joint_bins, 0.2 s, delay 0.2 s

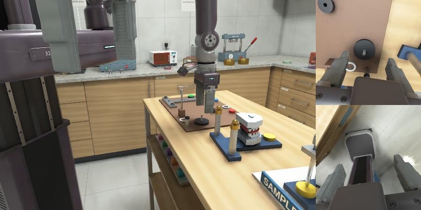R joints -8 7 7 136 0 30 8, 316 -151 1165, 0 0 -100, 0 -100 0, 94. L joints 31 35 44 97 2 3 4, 326 346 938, 0 0 -100, 58 -81 0, 72. Torso joints 881. Base. Camera 489 -351 1187, -42 85 -33, 90 44 -3

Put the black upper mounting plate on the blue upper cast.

128 128 128 128 128 128 128 255 128 129 128 128 118 126 138 187 128 128 128 128
